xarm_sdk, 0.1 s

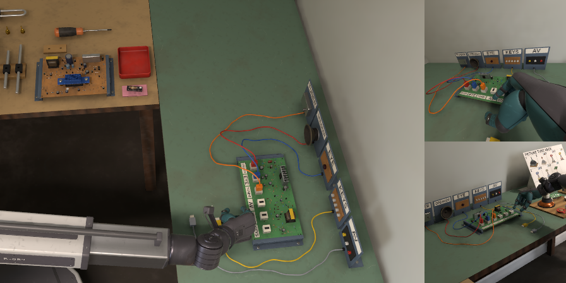R 764 -180 88, 25 68 -69, 94 -34 0, 13, tips 15 25 122, 16 71 123, 7 35 83, -8 30 73, -18 30 66. Base. Camera 333 -633 1396, 31 44 -84, 88 -48 7
arm.set_servo_cartesian([764.4, -179.6, 88.1, -180.0, -46.3, 69.8])
arm.set_gripper_position(120)
arm.move_thumb(14.9, 24.6, 122.2)
arm.move_index(15.6, 70.8, 123.2)
arm.move_middle(6.7, 34.7, 83.4)
arm.move_ring(-8.0, 30.0, 73.3)
arm.move_little(-17.5, 30.3, 66.0)
base.move(0.0, 0.0, 0.0)

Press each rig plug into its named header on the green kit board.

arm.set_servo_cartesian([723.6, -182.5, 68.3, -180.1, -46.1, 70.3])
arm.set_gripper_position(128)
arm.move_thumb(15.0, 24.4, 122.3)
arm.move_index(15.0, 71.3, 123.7)
arm.move_middle(5.7, 36.7, 86.4)
arm.move_ring(-9.0, 31.0, 76.3)
arm.move_little(-17.0, 30.6, 68.9)
base.move(0.1, 0.0, 0.0)
